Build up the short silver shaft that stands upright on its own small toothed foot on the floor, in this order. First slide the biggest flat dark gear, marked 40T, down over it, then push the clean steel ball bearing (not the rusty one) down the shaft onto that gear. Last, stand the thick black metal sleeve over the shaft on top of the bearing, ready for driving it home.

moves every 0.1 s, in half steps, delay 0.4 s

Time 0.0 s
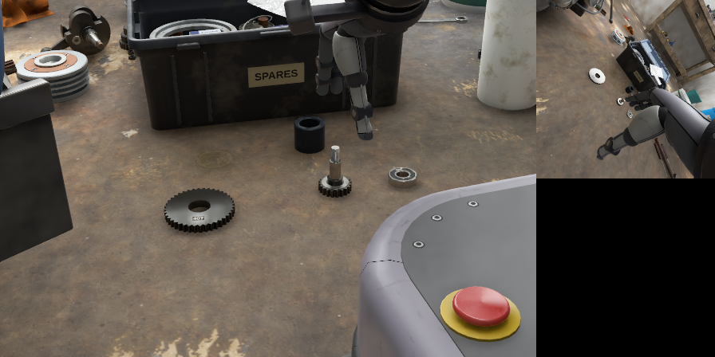C531 R514574405500600500474500597081t513490603i518589604m503590605r489590602e578496418

hold
R493506510500498500500
R482514527500496500500
R465528550500492500500
R452538570500488500500
R441548585500484500500
R437552595500480500500
R433554597502476501500
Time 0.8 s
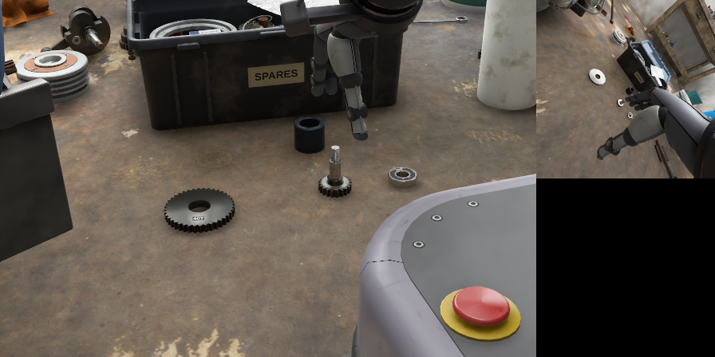C531 R512576409500600500472500596081t513490603i518589604m503590605r489590602e577497419

R432554599502474501500
R432554599502474501500
R432556601501476503500
R434554596501478503500
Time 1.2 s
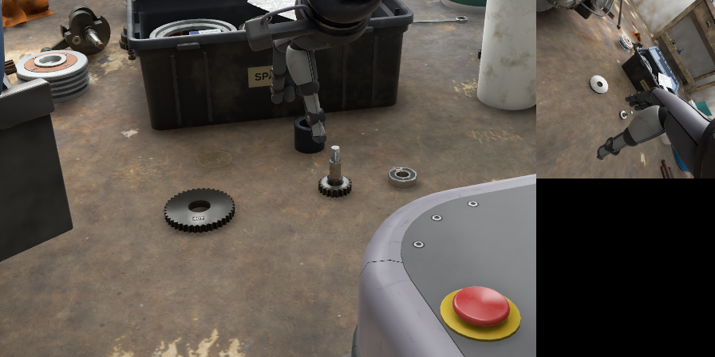C531 R501585424501600499462501592081t513490603i518589604m503590605r489590602e575504420

R438550591501482503500
R447540577502486501500
R457532562502490501500
R472522540
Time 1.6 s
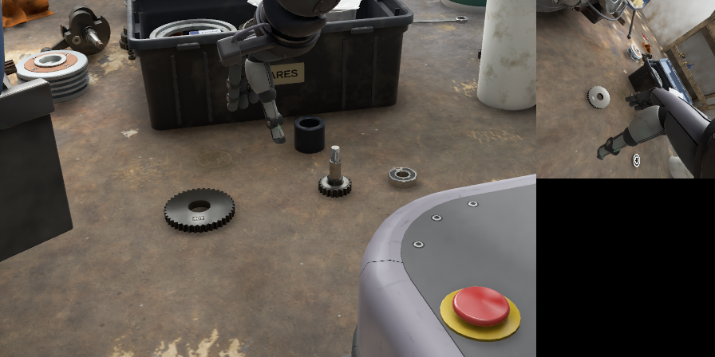C531 R490594440500600500449501586081t513490603i518589604m503590605r489590602e569515419

R484512521
hold
hold
hold
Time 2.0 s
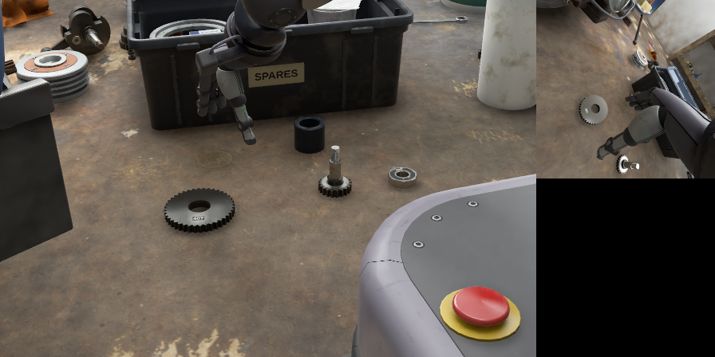C531 R482601452500600500443500582081t513490603i518589604m503590605r489590602e563526415

R500498500500498500500
hold
R500500500
R500508500e504514502
R501524498e504530502
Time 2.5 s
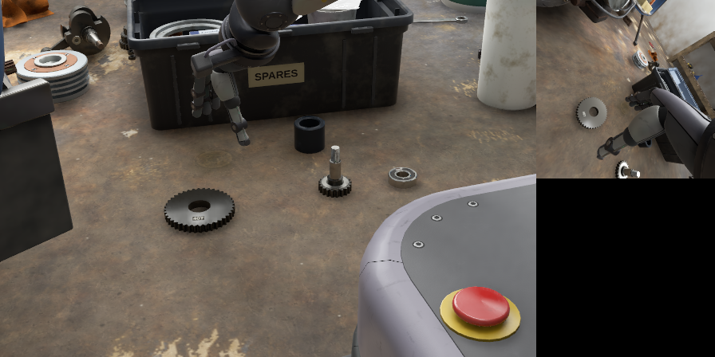C531 R482601453500600500443500582081t513490603i518589604m503590605r489590602e562527414

R501542498e502546501
R500558500e497556497
R500558500e497556497
R500550500e498550499
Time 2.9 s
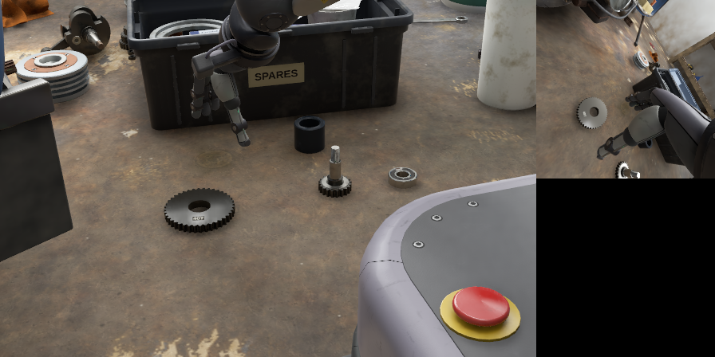C531 R482604453500600500442500582081t513490603i518589604m503590605r489590602e562529414

R498546499e500548500
R500550500e500552500
R500550500e500552500
R500548500e500550500
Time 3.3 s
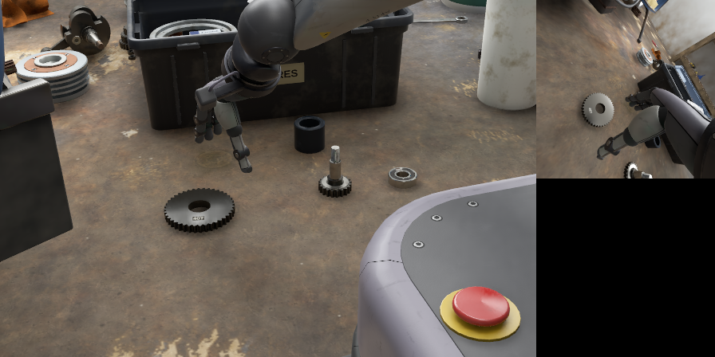C531 R482613453500600500442500582081t513490603i518589604m503590605r489590602e562539414

R500540500e501544503
R500528500e503534503
hold
hold
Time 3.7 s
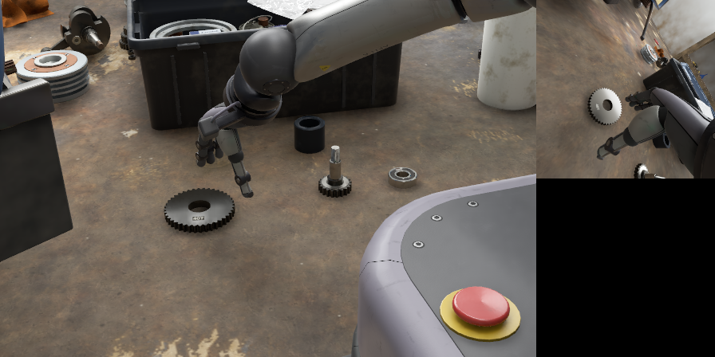C531 R482622453500600500442500582081t513490603i518589604m503590605r489590602e562547414

hold
hold
hold
Rt504502501i500502499
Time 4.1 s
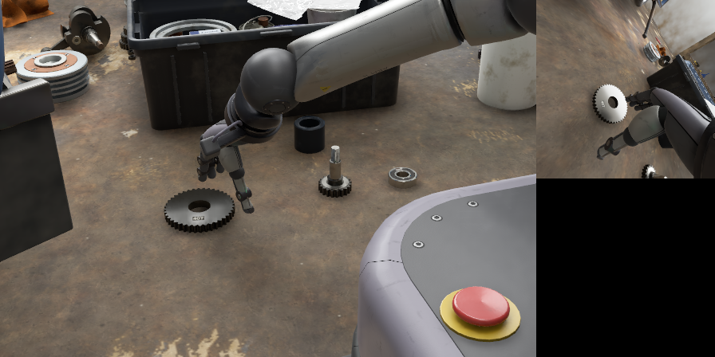C531 R482625453500600500442500582081t513490603i518589604m503590605r489590602e562551414

Rt528520501i501511495m500507499r500503499
Rt548546491i503519490m500517496r499510496
Rt546568474i504528480m500532486r497520490
Rt516576461m500531483r497523486
Rt490559466m500517489
Rt481534480m500508493r498513489
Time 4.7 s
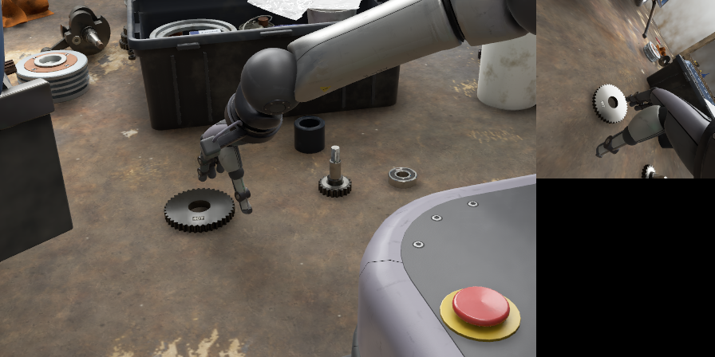C531 R482625453500600500442500582079t538506605i519598601m503597604r489593601e562551414

Rt487512494i501500499m501501498
Rt496499504i502499501m500481512r499496503
Rt493492510i502490508m501433513r502455518
Rt487486513i502482512m501411481r505418499
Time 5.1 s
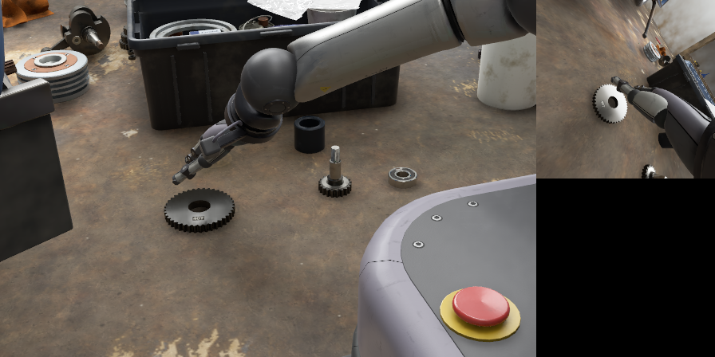C531 R482625453500600500442500582029t558579567i521616587m503625590r486615588e562551414

Rt480484511i502482511m501431452r506422464
Rt484488506i501489505r505454451
Rt491493503i500496501
Ri500497500m500500493
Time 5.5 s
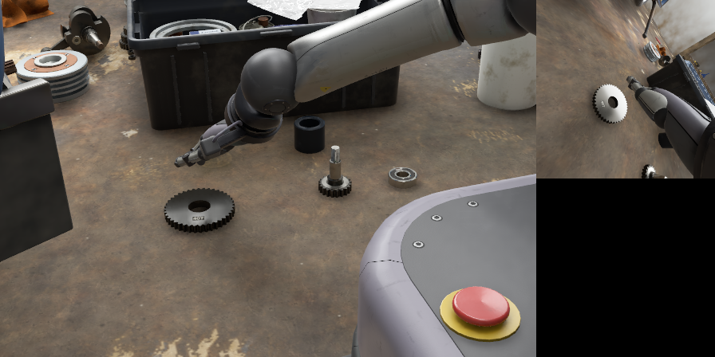C531 R482625453500600500442500582000t544578574i523605596m504564602r487577601e562551414

Rt499498501i500502498r500500495
R501510498t499499500i501503498r500501496
R501528498
R502548496
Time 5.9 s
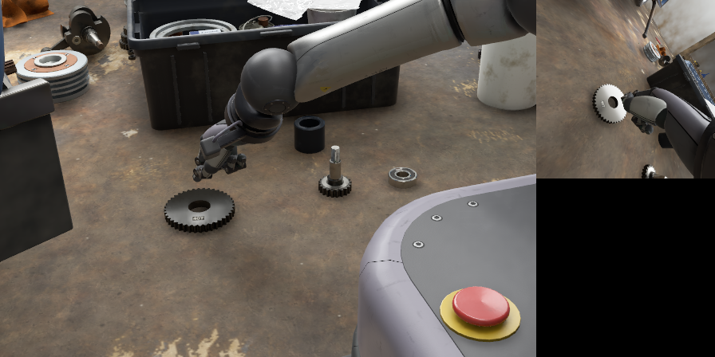C531 R482625453500600500442500582000t528567580i524589604m505534555r492531553e562551414

R501556498
R504550495
R510536493
R514520489
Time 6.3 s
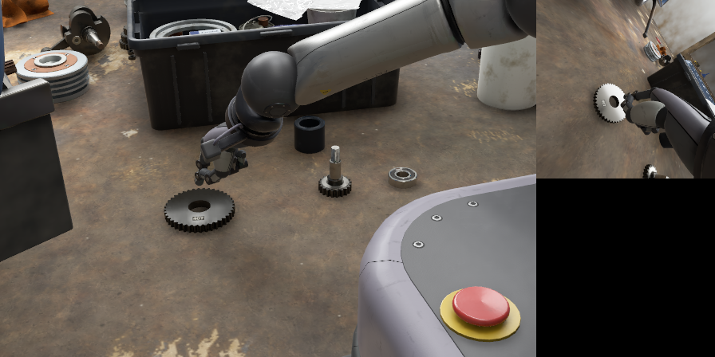C531 R482627453500600500442500582000t527566580i524589604m505534554r492532550e561554413

R517508486
R520502485i500503498
R522500484i500501498
R523500482i499500498
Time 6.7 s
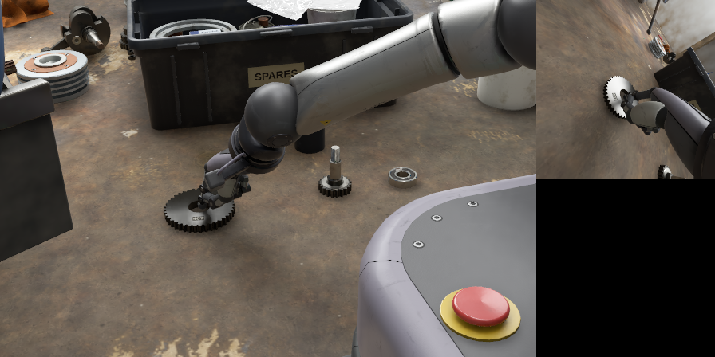C531 R483636452500600500442500582000t527566580i524590604m505534554r492532549e561558412

R525500483
R523500482
R523498482i499497499
R521498481i499499499
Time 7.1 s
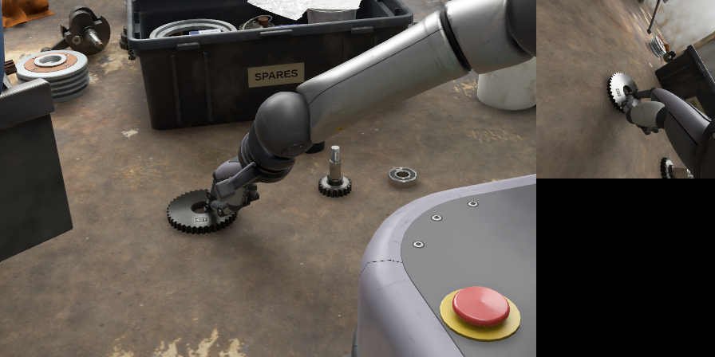C531 R486636449500600500442500582000t527566580i525594602m505534554r492532549e564555415

R523498482i499497500
R516488488i499495502
R504468495498500499500
R484450511496500498500i499495503
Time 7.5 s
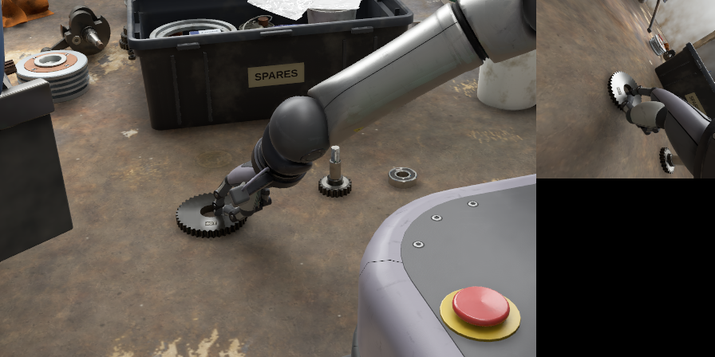C531 R490636446500600500442500582000t527566580i525597598m505534554r492532549e567552417

R465444526495500498500
R452454536495500496500i500498502
R448466538495500496500
R457478529i501500501
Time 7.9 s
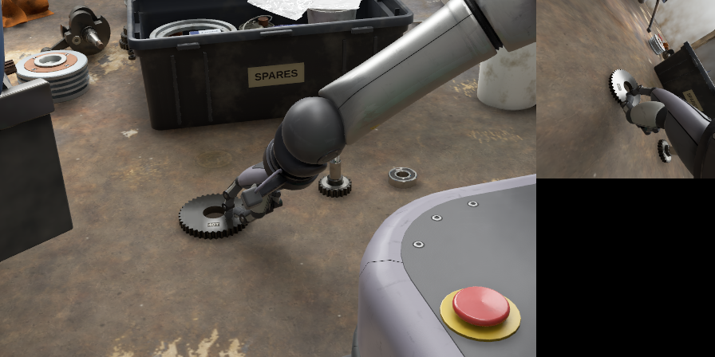C531 R492633445500600500442500582000t527566580i524592600m505534554r492532549e569549419

R475488517i500502500
Ri500502500
R499498502500500500500
R500500500
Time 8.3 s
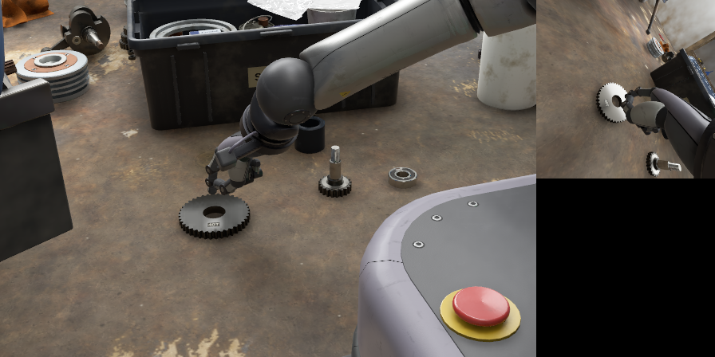C531 R483626451502600497442504582000t527566580i524590602m505534554r492532549e563550415

hold
hold
hold
Rt501493508i499503498m500500504r500499501
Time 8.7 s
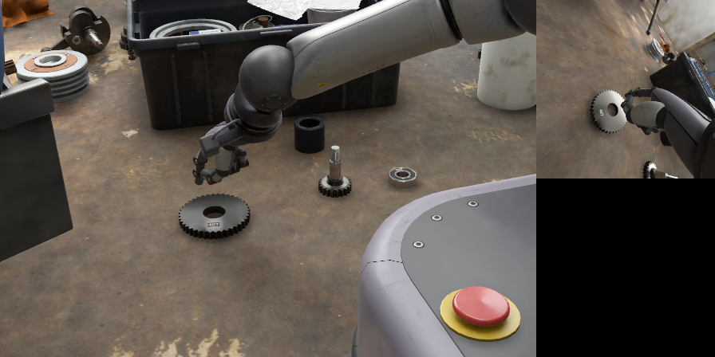C531 R482625452503600496442504582000t527566580i524592602m505534554r492532549e561551414

Rt498465525i497509495m500507524r500499514
Rt493431524i495514490m499533541r498517540
Rt488416505i495515489m499563536r498557545
Rt488432488m499572514r497574527
Rt491461483r500560504
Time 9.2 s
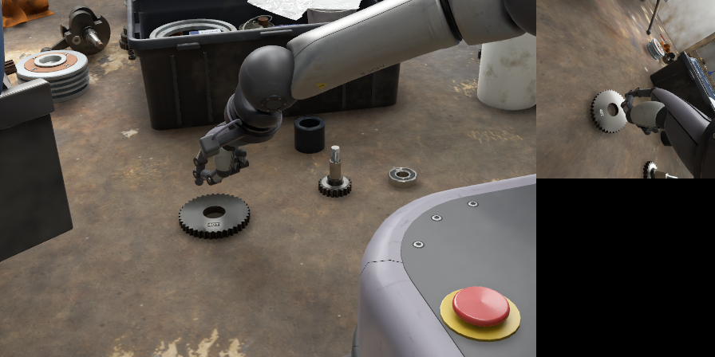C531 R482625452503600496442504582000t528563584i523594601m505534556r492531550e561551414

Rt495484489
Rt498495495r501515492
Rt499498498
hold
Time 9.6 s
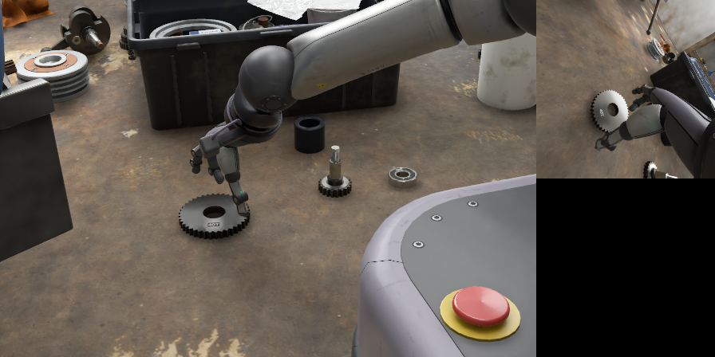C531 R482625452503600496442504582081t516478597i518609590m503597597r489588598e561551414

R501498498t499500499
R510496493504500502500t500500499
R521494487505500502500
R527494483507500505500
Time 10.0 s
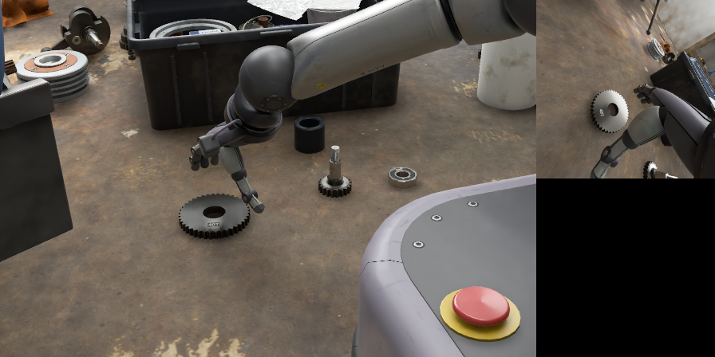C531 R482625452503600496442504582081t513469590i518610590m504611591r490611588e561551414

R526494485505500504500
hold
hold
hold
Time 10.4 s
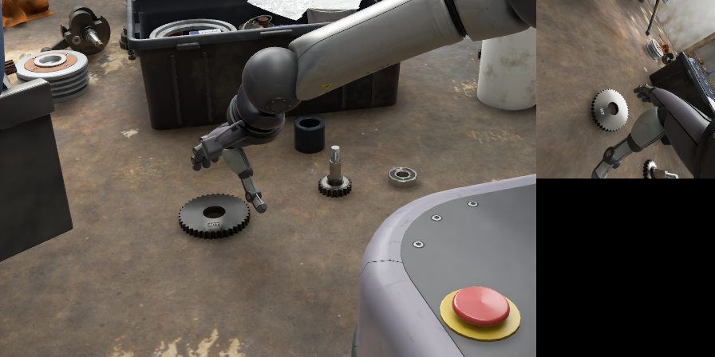C531 R485625450501600499442502582081t513469589i518610590m504611591r490611588e564548416

hold
Rt501500501
Rt519513508i501502499m500502500
Rt545539507i502505497m500507500r499503499
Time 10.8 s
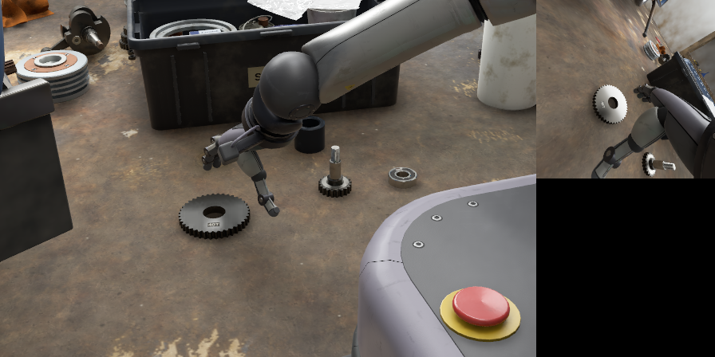C531 R487624449500600500442500582081t513469589i518610590m504611591r490611588e566546417

Rt555569494i504508494m500511499r497506498
Rt536588475m500514496r496509495
Rt498585464i503505495m500511495r497505497
Rt479557474i501503497
Rm500500501r499502498
Rt488507500i501496504m500487511r499499502
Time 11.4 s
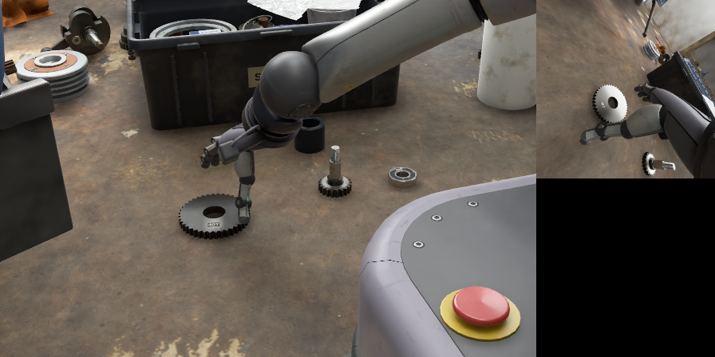C531 R487624449500600500442500582081t564514594i521616585m503620590r488616586e566546417

Rt492494510i501488511m500447520r501475516
Rt488487515i502478517m501413495r504429512
Rt481483514i502480514m501421459r506414476
Rt482486510i501487508r505437453
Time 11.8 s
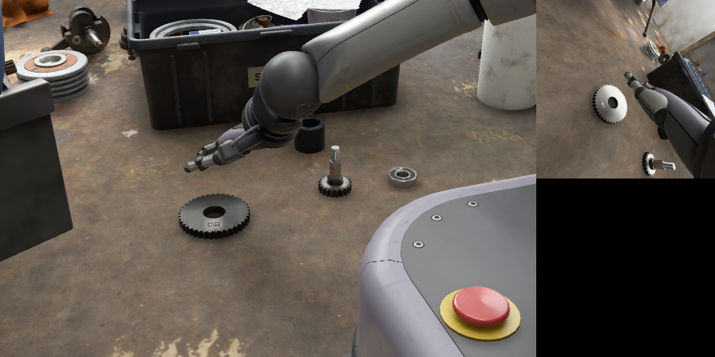C531 R487624449500600500442500582027t553585562i522620582m503628587r486620583e566546417

Rt487494502i500493504
Rt495497500i499495503m500499491
Rt499498500m500500494r500500494
R500504500t500498500r500501496
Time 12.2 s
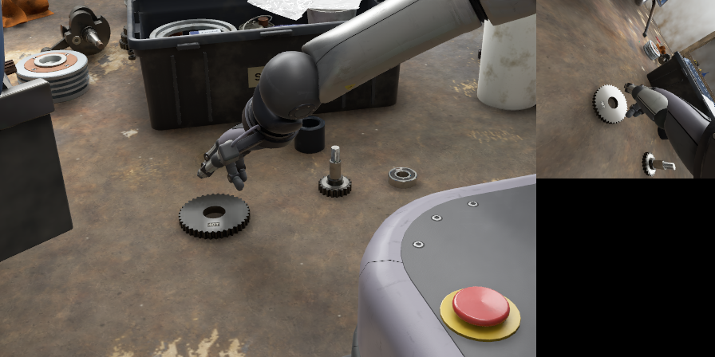C531 R487624449500600500442500582000t536572578i525599599m505536575r490540584e566546417

R503522499
R503540499t500499500i500499500
R503552499t499500500r500501499
R503552497
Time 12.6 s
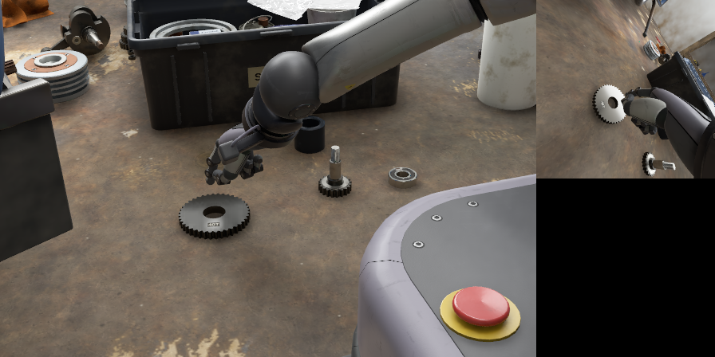C531 R487624449500600500442500582000t528567579i524593602m505533556r492530552e566546417

R505542498
R510528498
R517514496
R522506494
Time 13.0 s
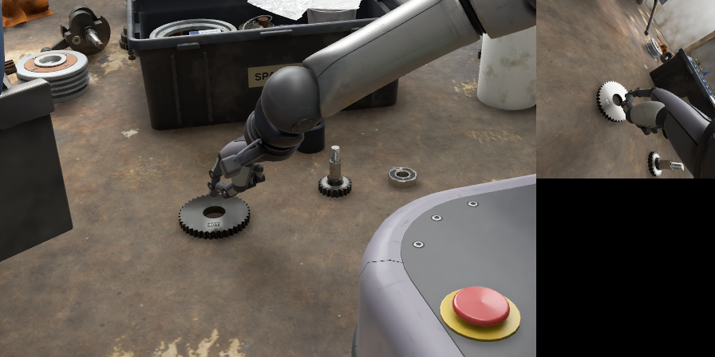C531 R487631449500600500442500582000t528566580i524592602m505533554r492532550e565551416

R524500495
R524498495
R524498495
R522492494
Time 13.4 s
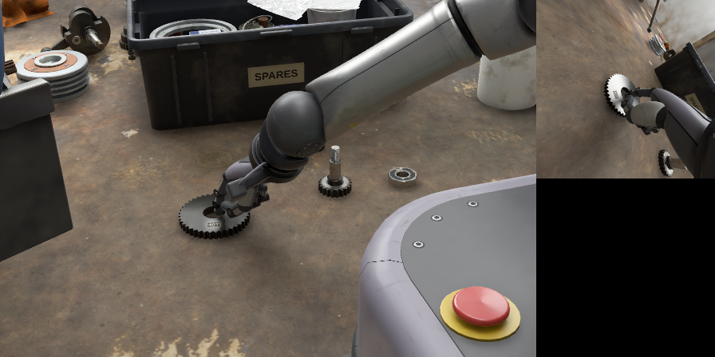C531 R489636448500600500442500582000t527566579i524592602m505533554r492532549e566552417

R510472498i498497501
R493452506i498496501
R469446517496502498500
R452450529495500496500i501500500
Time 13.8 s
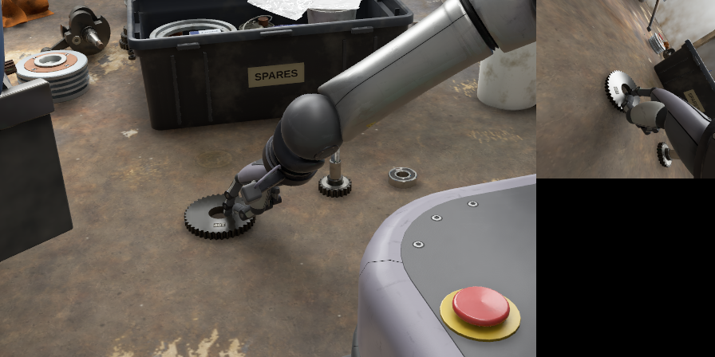C531 R493636447500600500442500582000t527566579i525595601m505533554r492532549e569550419

R444462532493500495500i501501500
R451474531
R468486519
hold
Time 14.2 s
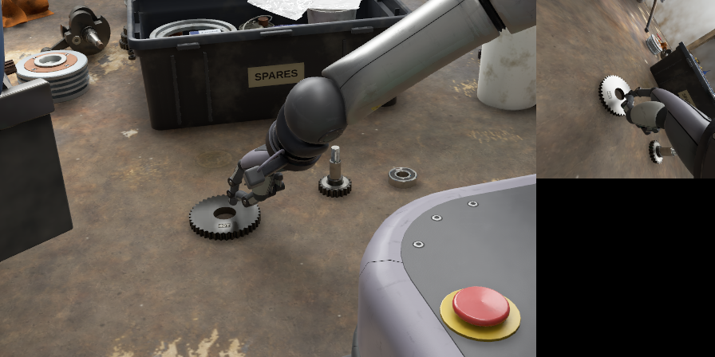C531 R490628450501600498443502582000t527566579i524591602m505533554r492532549e568547418

R497498503500500500500
R500498500
hold
hold
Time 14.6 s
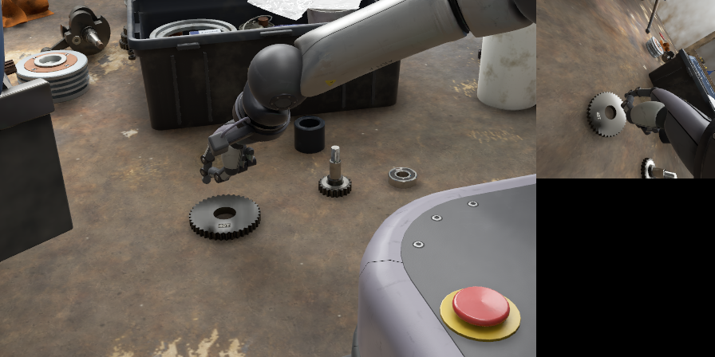C531 R484625453503600496443505582000t527566579i524592602m505533554r492532549e562550414

hold
hold
hold
R500496500
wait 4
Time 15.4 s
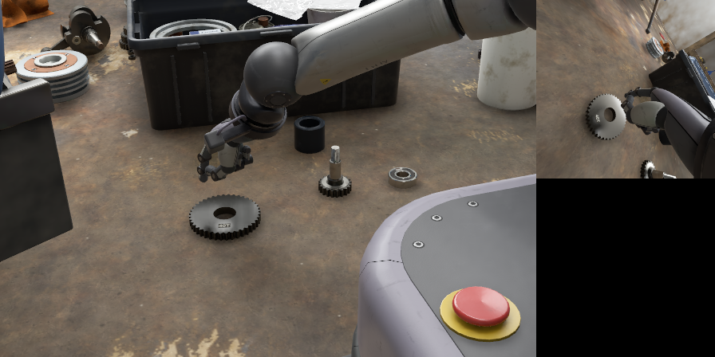C531 R484625454503600496443505582000t527566579i524592602m505533554r492532549e562550414

Rt501496504i499502499m500500501
Rt500477520i498508496m500503516r500499508
Rt495441527i495514492m499523538r499508532
Rt487415510i494515489m499560540r498543547
Rt490424493i495511491m499572522r498570534
Rt491451482m500555502r499571509
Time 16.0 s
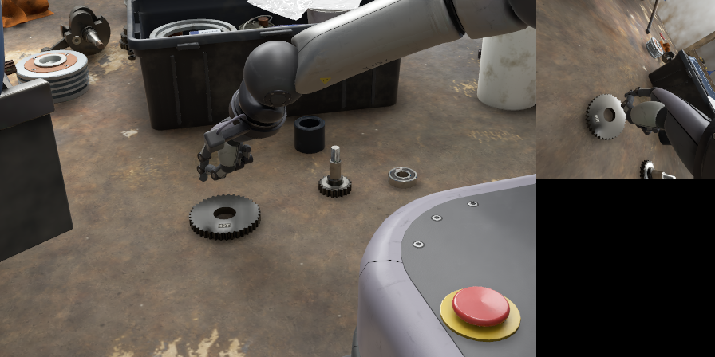C531 R484625454503600496443505582000t528561585i524594601m505533557r492532551e562550414

Rt495479487m500528493
Rt497493494m500511495r500520491
hold
hold
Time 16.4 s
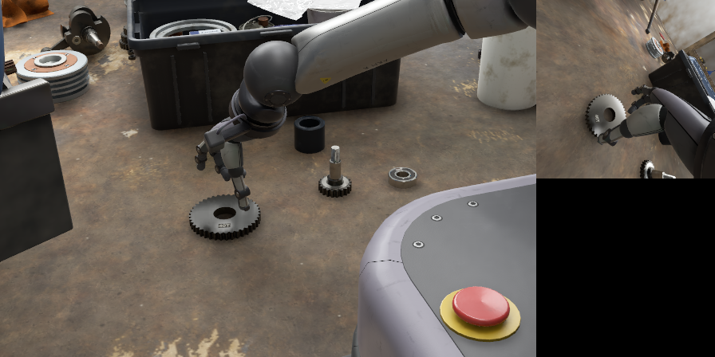C531 R484625454503600496443505582081t517476595i518609590m503600596r490591597e562550414

Rr500501499
R500500500t498500499
R497512501500498500500t499500499
R493530501500496500500
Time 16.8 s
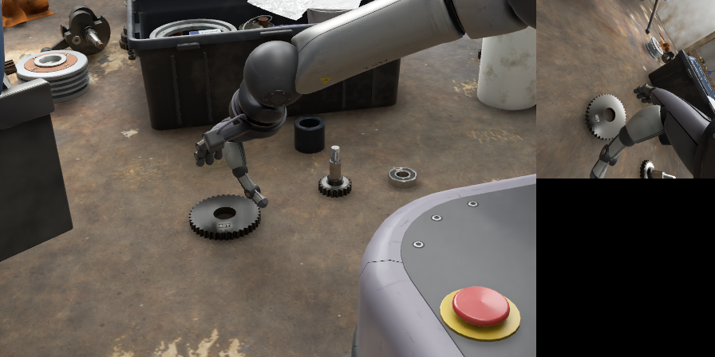C531 R484625454503600496443505582081t514469590i517610590m503610591r490611588e562550414

R493548501500494500500
R494558499
R497552501500496500500
R498540499
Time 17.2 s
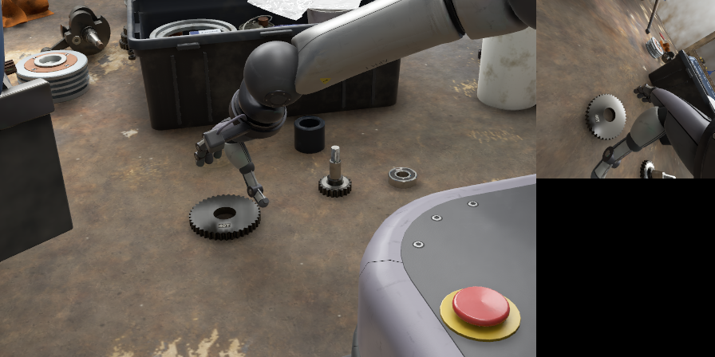C531 R483627454503600496442505581081t513469589i517610590m503611591r490611588e561552413

R499524502
hold
hold
hold
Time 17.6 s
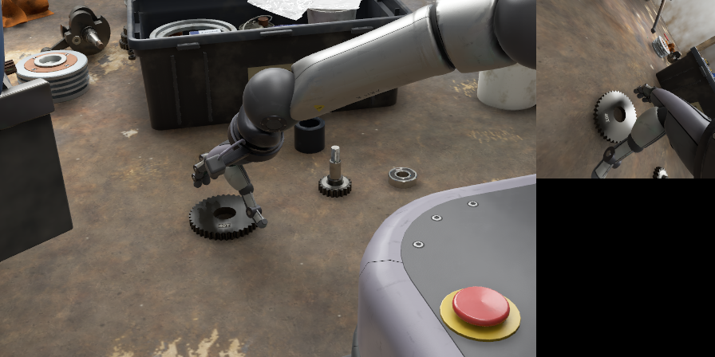C531 R482635454503600496440505580081t513469589i517610590m503611591r490611588e559560409

Rt500500501i500499501m500499501r500499501
Rt500507506i500491507m500491507r500490508
Rt500512509i500488509m500488509r500488509
Rt500511508i500488509m500488509r500487509
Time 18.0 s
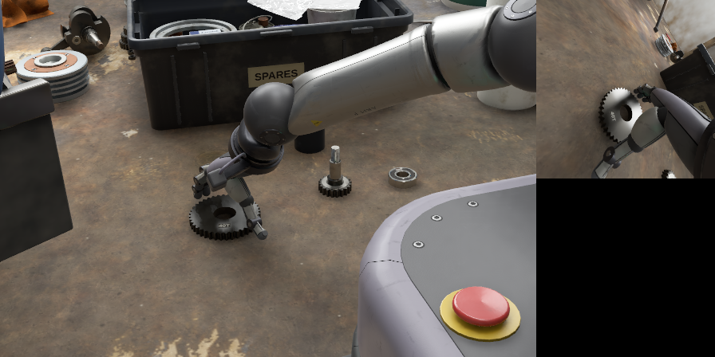C531 R482637454503600496440505580081t513469589i517610590m503611591r490611588e558562408

Rt500507505i500497502r500487508
Rt500504503i500503498m500502498r500488506
R501502498t500503502i500504496r500488504
Rt500504502r500501499
Rt500506503
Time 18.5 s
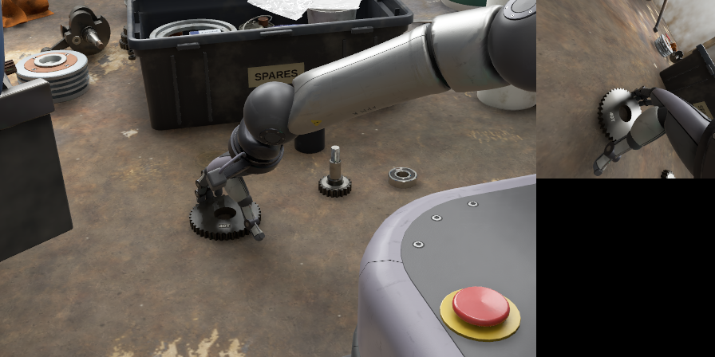C531 R482637454503600496440505580081t513480598i517600598m504600600r490597598e558561408

Rt500507503
Rt500507503i500502499
Rt500509503
Rt500508502r500501500
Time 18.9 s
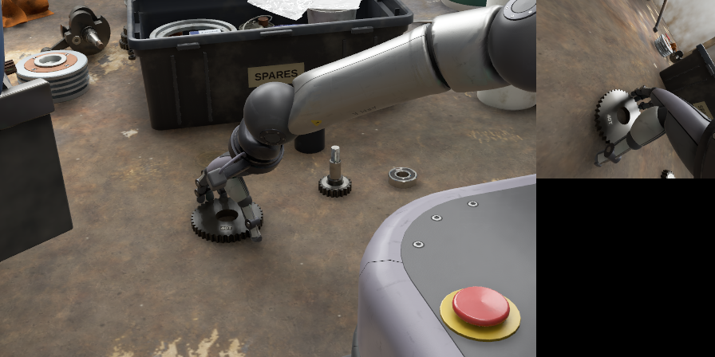C531 R482637454503600496440505580081t513484600i517604594m504604597r489592601e558562408

Rt500501500i500498501m500498501r500505497
Rt500513502i500492504m500494502
Rt501526502i500486507m500491503
Rt501532500i500485506m500491502r500499500
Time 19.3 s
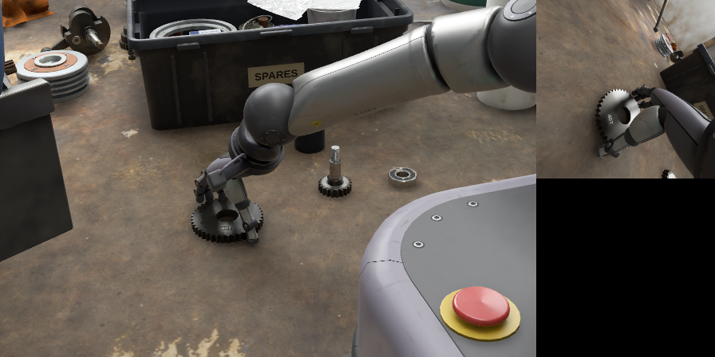C531 R482637454503600496440505580081t513493604i518606593m504604597r489594599e558562408

Rt501529499i500489504r500496502
Rm500493501
Ri499489504m500493502
Rr500502499
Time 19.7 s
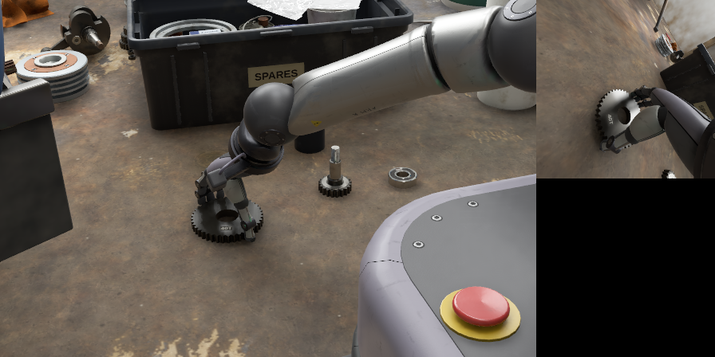C531 R482637454503600496440505580081t512500605i518598597m504598598r489599597e558561408

Rr500504498
hold
Rr500499500
Rr500496502
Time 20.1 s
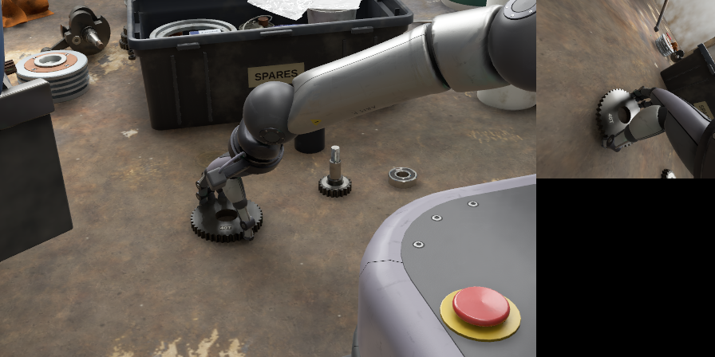C531 R482637454503600495440506580081t513502605i517598597m503598598r489596598e558561408

R501498503
R501490503
R499480502t501526499r500503499
R499464502
R499450502502502501500
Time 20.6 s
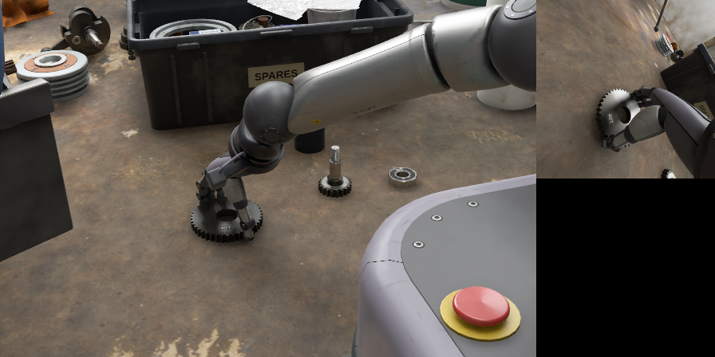C531 R482637454503600495440506580081t513502605i517598597m503598599r489596598e558561408

R501434503i500487504m500491502r500499500
R507420505502504501500
R518406510502506501500t500530499i500481507m500485505r500495502
R530402515500510500500
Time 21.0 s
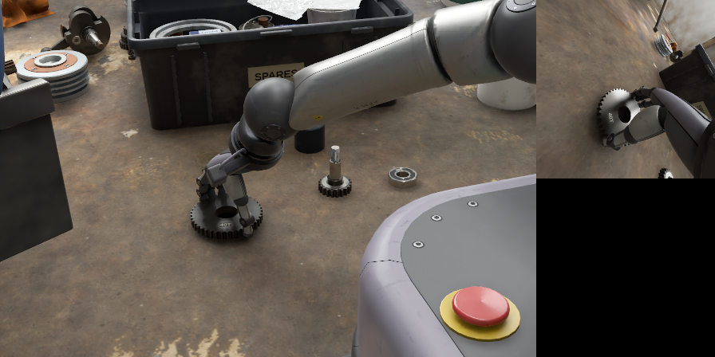C531 R482633454503600496440505580081t513503606i517599597m503599598r489598598e559558411

R550408526500512500500
R568420534500512500500
R584438543500512500500t500533498i500484505m500488502
R592456545500512500500
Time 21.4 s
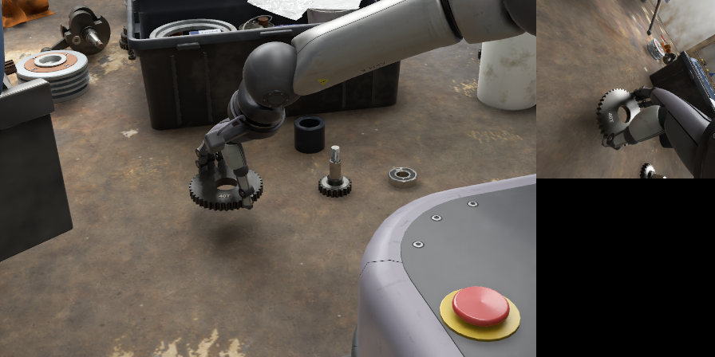C531 R484621455503600496442504581081t513502606i517598598m503598600r489595599e564546416

R595474546500512500500
R592484545500512500500e575484524
R584492543e568492519
R573496538500506500500t501533498r501498501
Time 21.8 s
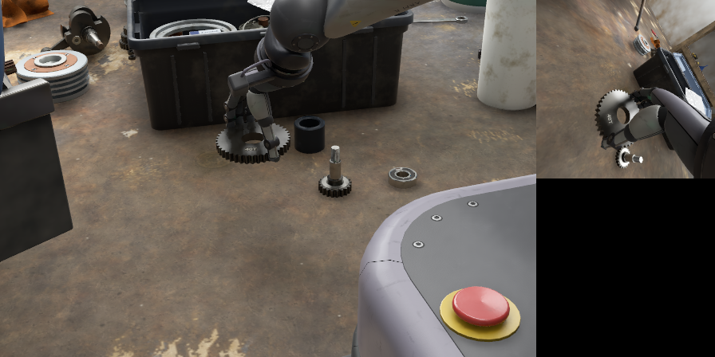C531 R498608462502600496449505586081t512501606i518597599m503598601r489594599e576535422

R561494531500504500500
R549494524
R530494515
Ri499484505r500497501
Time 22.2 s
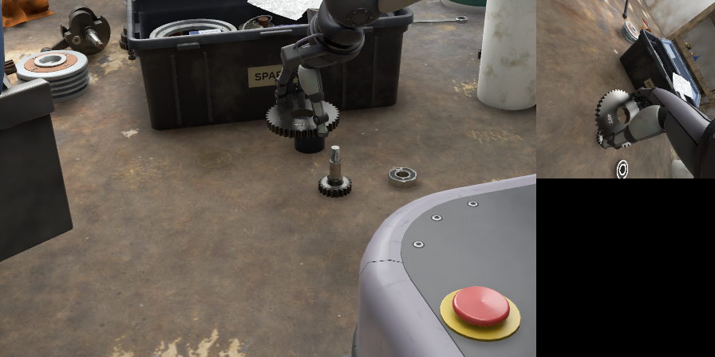C531 R512607469502600496454505588081t512501606i518598599m503598601r489594599e588533425

hold
R500496500
hold
hold
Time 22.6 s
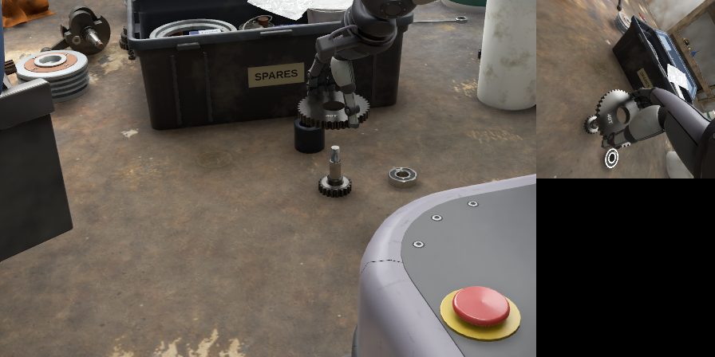C531 R519607472502600496455505589081t512501606i518597599m504598601r489594600e593532426

hold
R498508499
R498524499
R498544499
R498554499
R500562500
